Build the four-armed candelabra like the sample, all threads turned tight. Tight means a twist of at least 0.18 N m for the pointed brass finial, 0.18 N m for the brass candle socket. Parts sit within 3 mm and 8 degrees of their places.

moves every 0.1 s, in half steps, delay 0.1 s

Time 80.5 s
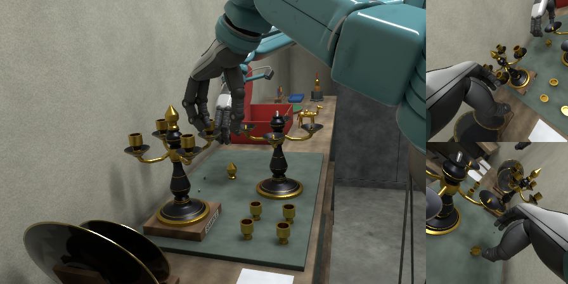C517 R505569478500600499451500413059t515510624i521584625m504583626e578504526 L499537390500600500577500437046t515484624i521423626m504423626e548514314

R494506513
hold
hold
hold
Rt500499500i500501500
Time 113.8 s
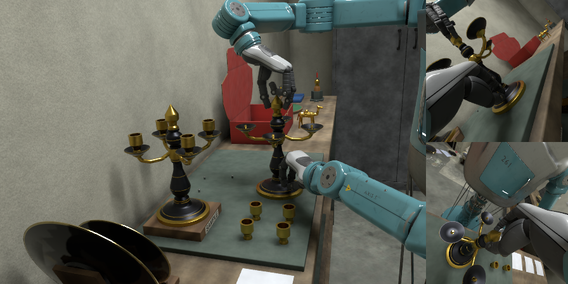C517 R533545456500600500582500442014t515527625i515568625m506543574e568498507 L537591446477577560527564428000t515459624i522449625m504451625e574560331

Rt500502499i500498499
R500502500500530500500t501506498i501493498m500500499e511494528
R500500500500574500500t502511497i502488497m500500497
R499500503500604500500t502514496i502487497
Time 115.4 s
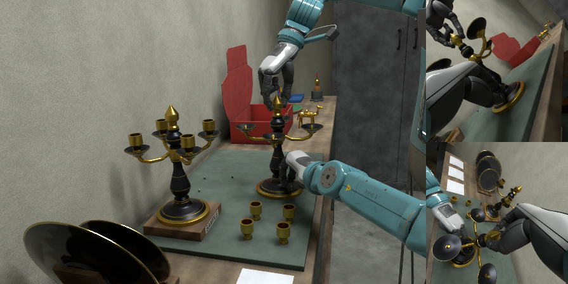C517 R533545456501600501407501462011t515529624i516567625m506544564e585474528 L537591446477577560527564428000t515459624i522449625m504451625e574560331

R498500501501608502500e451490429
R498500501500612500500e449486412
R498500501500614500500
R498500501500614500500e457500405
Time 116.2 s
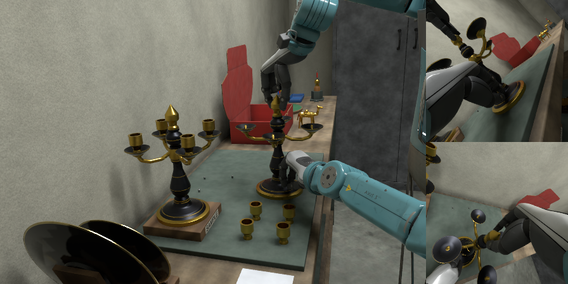C517 R533545456500600500455500589012t515528625i516565625m506544563e569475498 L537591445477577560527564428000t515459624i522449625m504451625e574560331

hold
Rt503514496i501490497m500501499
L500502500
L498508501
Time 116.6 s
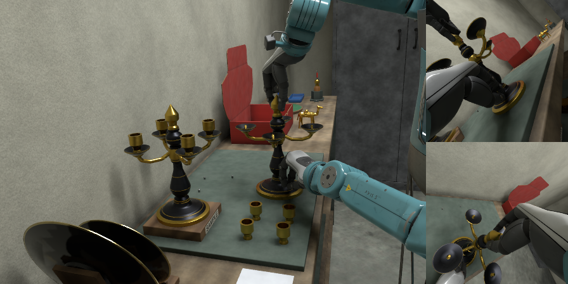C517 R533545456500600500466500594012t514528625i516565625m506545563e568476496 L537591446477577560527564428000t515459624i522449625m504451625e574560331

L497514499
L497512499
Lt501495499i499505499m500501499
Lt501489497i498510497m500503498
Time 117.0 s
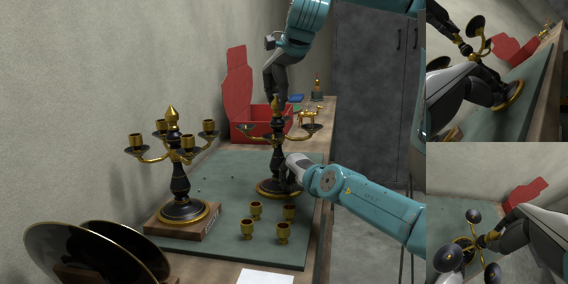C517 R533545456500600500465500594012t515528624i515565625m506545562e568476496 L537592445477577560527564429000t515458623i522449626m504451625e574560331

Lt502485494i498513494m501505497
Rt502511497i501492498
Rt501504499i500497499 L497508503t501490495i500510495m500503498
R498500501500492500500t500499500i500501500 L497512503t500498499i500504499m499500500
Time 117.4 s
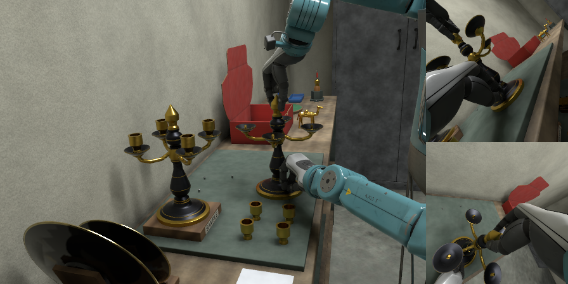C517 R533545456500600500465500594013t515528624i515565625m506545562e568476496 L537593445477577560527564428000t515456623i521449625m505452624e574560331

R498500501500458500500t500499500i500501500 L497512503t500500499i500503499
R498500501500420500500t500498500i500502500e521478550 L497514503t501493497i498509496m501502499
R499500503500400500500t500498500i500502500 Lt502488495i498513494m501504498
R501500502500396500500t500498500
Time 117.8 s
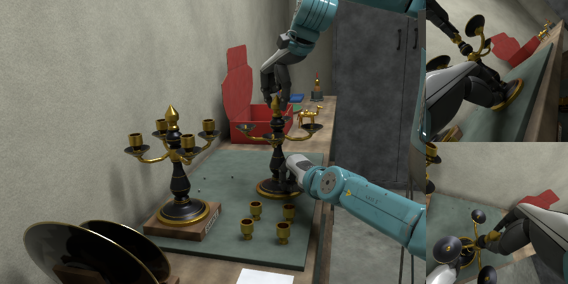C517 R532545456500600500439500580016t515526625i515567625m506545562e570474501 L537593445477576560527565429000t515456622i522449626m504451624e574560331

R498500501499396498500t500499500i501500500e540502587 L497514503
R498502501499396498500t500499500i501500500m500499505 L497516503
R499502503500398500500i500501500m500498507e549510582 Lt502487496i498513495
R499502503498400501500m500498507
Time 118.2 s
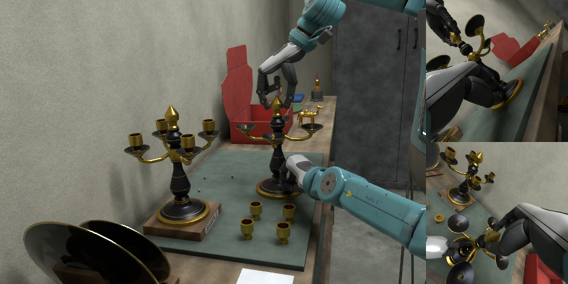C517 R533545456501600500400501506017t515524625i516569625m506544565e581474523 L537593445477576561527565429000t515455622i522449625m504452624e575560331

R496500501498408501500m500500506
R497502503499416498500m500500502e529496532
R497500503499424498500m500500502
R496498501498428501500m500500502
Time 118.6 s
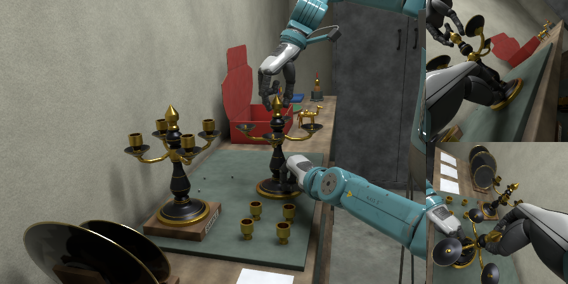C517 R533545456501600501418501443018t515524625i516570625m506543572e587475531 L537593445477576560527565429000t515454622i522448626m504451624e575560331

R496500501498430501500e496554517 Lt502489495
R496500501500426500500m500501502e487590516
R499502503500416500500e477600500
R500504504500408500500
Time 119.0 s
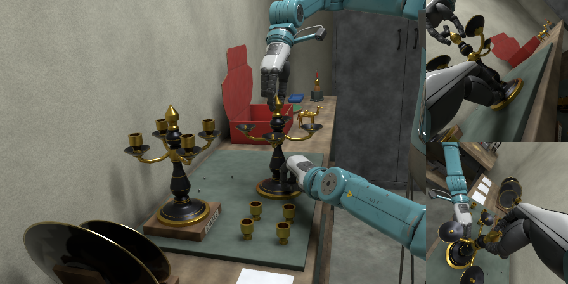C517 R533545456500600500458501409018t515524625i516570625m507544574e585491533 L537593445477576560527565429000t515454622i522448626m504451624e575560331

R499502503500400500500
R497502499500396500500
R497502499501396502500e445514423
R498502501501396502500
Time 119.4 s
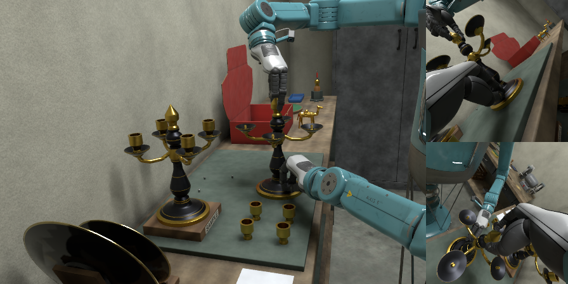C517 R533545456500600500529500404018t515524625i516570625m507544574e575499521 L537593445477576560527565429000t515454622i522448626m504451624e575560331

R499500503503396501500e451488405
R498502501502404499500
R496500501502442499500
R497502503503480501500
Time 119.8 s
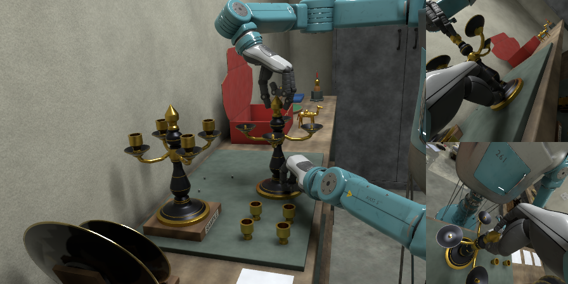C517 R533545456500600499581499441018t515524625i516570625m507544574e568498507 L537593445477576560527565429000t515454622i522448626m504451624e575560331

L496516506
hold
hold
R498502501500500500500
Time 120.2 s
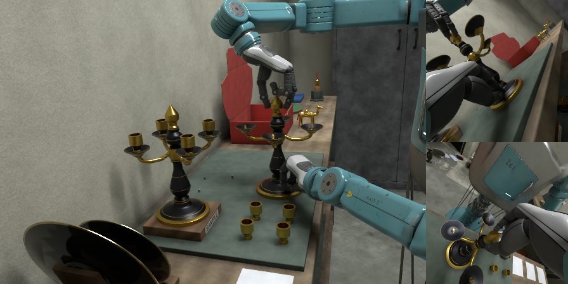C517 R533545456500600500586500448018t515524625i516570625m507544574e567498504 L537593445477576560527565429000t515454622i522448626m504451624e575560331

R497502503
R495504504
hold
hold
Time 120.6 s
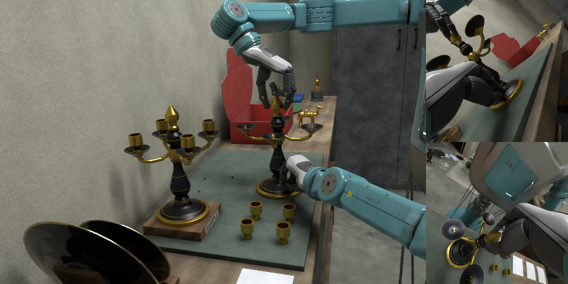C517 R532545456500600500586500448018t515524625i516570625m507544574e567498504 L537593445477576560527565429000t515454622i522448626m504451624e575560331

hold
Rt500506500i499496500
R497500503
R497500503500502500500t500506500i500495500
Rt500501500i500498500
Rt501511497i502487497m500500498
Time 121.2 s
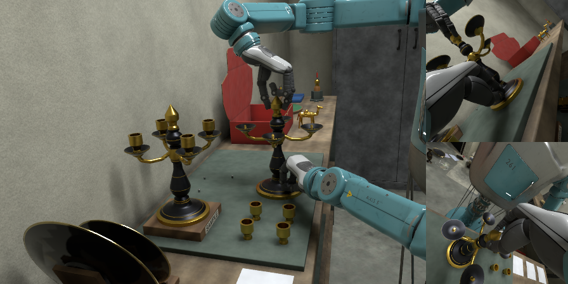C517 R532545456500600500585500448013t515528625i515568626m507544574e567498504 L537593445477576560527565429000t515454622i522448626m504451624e575560331

R497502503500506500500t503523491i504476491m500500497
R497502503500532500500t504531487i506468486m500500497e512496532
R497502503500560500500m500500497
R497500503500574500500i506469487m500500497
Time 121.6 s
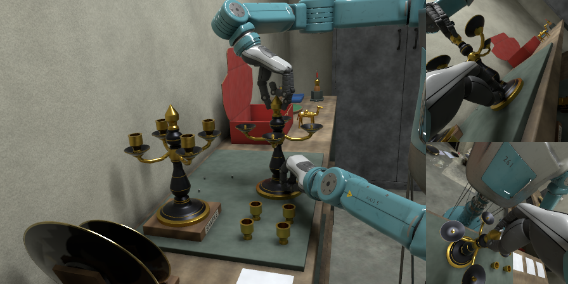C517 R532545456500600501576501435010t515530624i515566625m507544571e569498510 L537593445477576561527565429000t515454622i522448626m504451624e575560331

R497500503498576501500m500500497e536496570
R497500503498576501500m500500497
R497500503497576499500
R496500501497578499500t503530487m500500497e541484557
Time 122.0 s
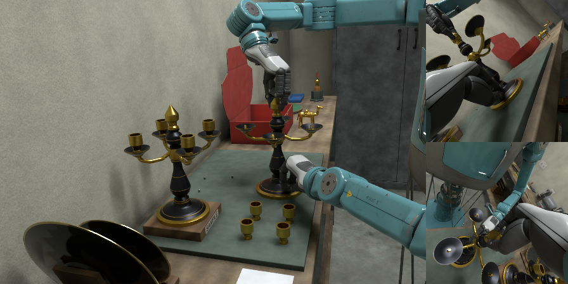C517 R532545456500600501531501405010t515530624i515566625m507544567e577497524 L537593445477576560527565429000t515454622i522448626m504451624e575560331

R496500501500574500500
R496500501498560501500m500500497
R496500501498546501500
R496500501498538501500e516472513
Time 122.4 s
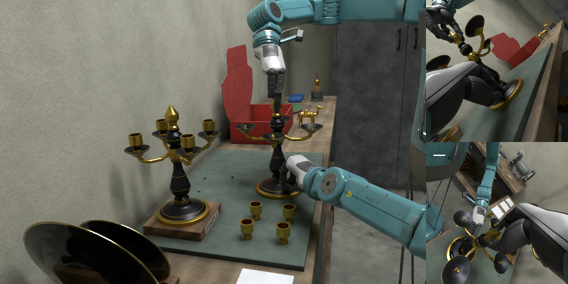C517 R533545457500600500483500401010t515530624i515566625m507544564e584493532 L537593445477576560527565429000t515454622i522448626m504451624e575560331

R496500501500536500500
R496500501500536500500
R496500501500538500500
R496500501500538500500
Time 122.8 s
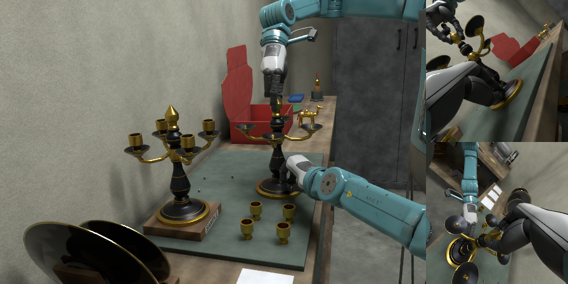C517 R533545457500600500457500410010t515530624i515566625m507544563e586486534 L537593445477576561527565429000t515454622i522448626m504451624e575560331

R496500501500536500500 L497516503
R496500501498536501500
R496500501498536501500
R496500501500536500500 L497518503
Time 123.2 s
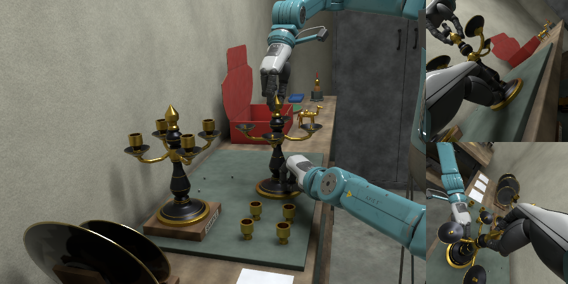C517 R533545457500600500435500424010t515530624i515566625m507544563e588481533 L537593445477576561527565429000t515454622i522448626m504451624e575560331

R496500500501538497500e498472488
R496500501499538498500
R496500501500538500500
R496500501500538500500
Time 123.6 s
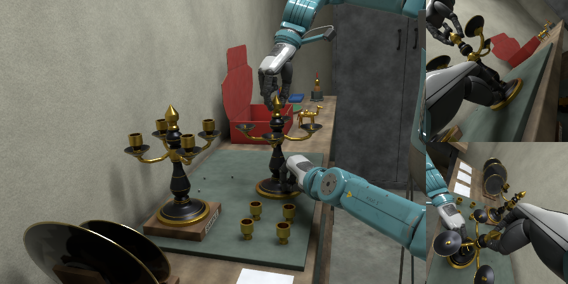C517 R533545456500600500417500444010t515530624i515565625m507544563e587477531 L537593445477576561527565429000t515454622i522448626m504451624e575561331

R496500501500536500500
R496500501500536500500
R496500501500538500500
R496500501500538500500
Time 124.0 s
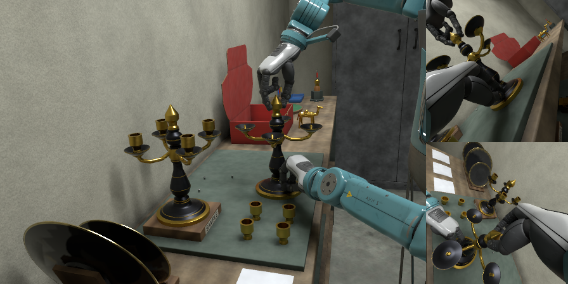C517 R533545456500600500405500468010t514530624i515565625m507544563e585477528 L537593445477576561527565429000t515454622i522448626m504451624e575561331

R496500501500538500500e484488476
R494500502500538500500
R495500504502538499500
R497500503502538499500
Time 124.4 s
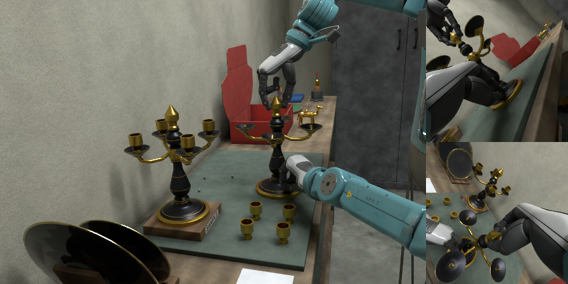C517 R532545456500600499400500495010t512529624i515565625m507544563e581475523 L537593445477576561527565429000t515454622i522448626m504451624e575560331

R497500503500538500500t507532487m500501499
R497500503500538500500
R497500503500536500500
R497500503502536499500e483494468
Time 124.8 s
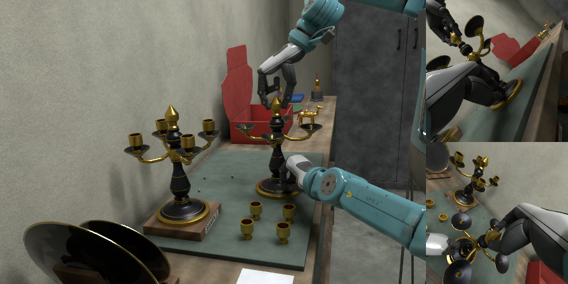C517 R532545456500600499402500522011t512529624i515565625m507545563e577475518 L537593445477576561527565429000t515454622i522448626m504451624e575560331

R497500503502538499500
R497500503500538500500t509532487
R497500503500536500500
R497500503499528498500e491494478
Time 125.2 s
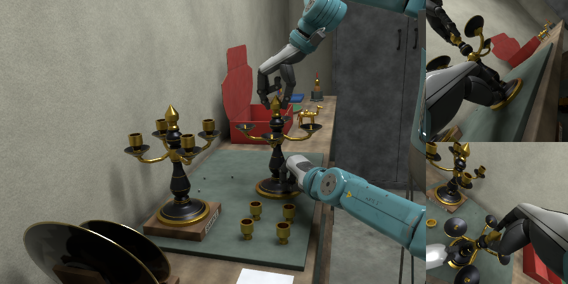C517 R532545456500600499411500546011t511529624i515565625m507545562e574475511 L537593445477576561527565429000t515454622i522448626m504451624e575561331

R499500503501520497500
R499500503502514499500
R499500503500512500500
R500500504500514500500t511532487i505471488
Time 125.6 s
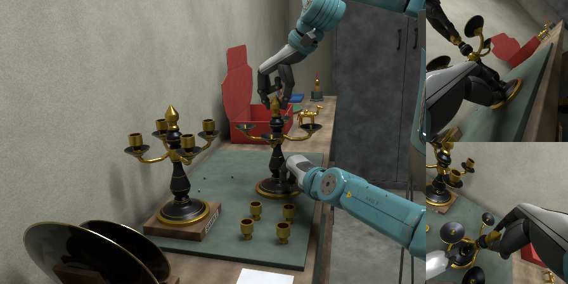C517 R532545456500600500418500558011t511529624i515565625m507545562e573474508 L537593445477576561527565429000t515453622i522448626m504451624e575561331

R499500503500514500500
R499500503500512500500
R498500501500512500500
R496500501500514500500t512532487i502471487
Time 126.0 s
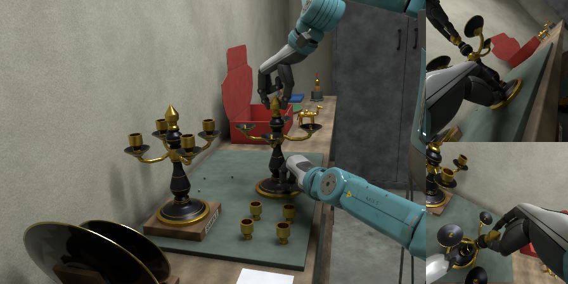C517 R532545457500600500424500565010t512529624i519564625m507545562e572474506 L537593445477576561527565429000t515453622i522448626m504451624e575561331

R496500501499514498500
R498500501499512498500
R499500503500514500500t512533486i505472488
R499500503500524500500
